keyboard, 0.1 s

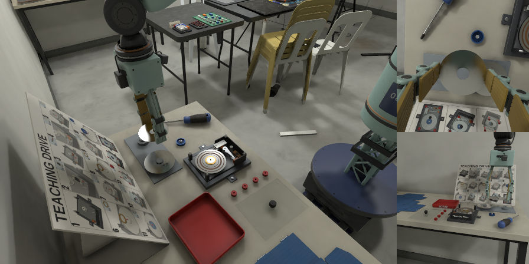R -155 486 549, 2 100 0, 55 -1 -84, 93. Base. Camera 1360, -2 68 73, 100 3 0

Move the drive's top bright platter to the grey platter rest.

> a13 f9 w6 x10
